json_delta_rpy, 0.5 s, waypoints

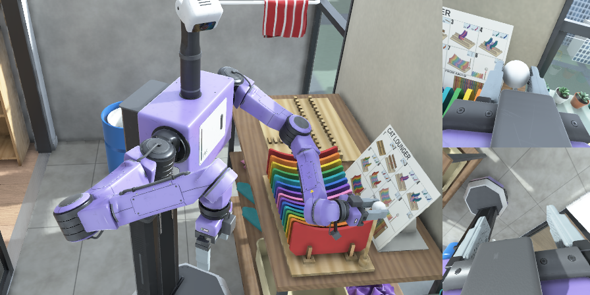R 329 -429 419, 0 0 -100, 0 -100 0, 94. L 669 69 267, 78 61 -13, 62 -78 2, 41. Base. Camera 619 -1103 1244, -31 75 -59, 91 41 4

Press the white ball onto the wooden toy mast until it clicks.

{"left": {"position": {"x": 1.0, "y": -0.2, "z": -16.0}, "rotation": {"roll": 0.0, "pitch": 0.1, "yaw": 0.0}, "grip": 0.34}}
